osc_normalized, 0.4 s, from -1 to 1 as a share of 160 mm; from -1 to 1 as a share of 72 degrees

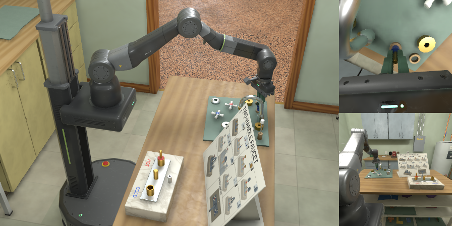R 772 102 56, 0 0 -100, -64 77 0, 9. Base. Camera 710 -1483 1171, -18 77 -61, 98 22 0

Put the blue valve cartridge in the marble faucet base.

[0.000, 0.001, 0.267, 0.000, 0.000, 0.000, 0.99, 0.000, 0.000, 0.000]
